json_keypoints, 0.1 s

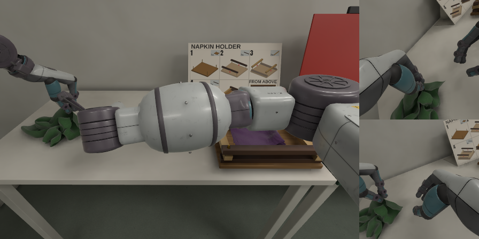R 729 258 84, 36 66 -67, 88 -48 0, 28, tips 22 34 153, 30 83 154, 6 83 154. L 800 392 110, -1 0 -100, -91 41 1, 0, tips 21 -46 154, 31 -61 155, 6 -62 155. Base. Head 0 35. Camera 269 0 433, 81 0 -58, 0 -100 0
{"right": {"points": [686.5, 179.5, 164.0, 708.2, 269.7, 84.1, 750.6, 246.7, 84.2], "thumb": [21.6, 33.9, 153.4], "index": [29.9, 82.5, 154.3], "middle": [5.7, 82.5, 154.5]}, "left": {"points": [801.5, 391.7, 230.3, 791.3, 395.6, 110.4, 809.6, 387.5, 110.2], "thumb": [21.1, -45.9, 154.0], "index": [30.6, -61.5, 154.5], "middle": [6.3, -62.2, 154.6]}, "base": [0.0, 0.0, 0.000], "head": [-0.001, 0.619]}

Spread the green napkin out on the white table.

{"right": {"points": [693.4, 197.1, 154.5, 713.9, 287.5, 74.6, 756.6, 265.0, 74.7], "thumb": [21.6, 33.6, 153.5], "middle": [5.5, 83.3, 154.3]}, "left": {"points": [801.4, 391.7, 230.6, 791.3, 395.6, 110.7, 809.6, 387.5, 110.5], "thumb": [22.9, -65.6, 147.5], "index": [29.1, -48.7, 150.1], "middle": [6.5, -57.6, 152.1]}, "head": [0.001, 0.619]}
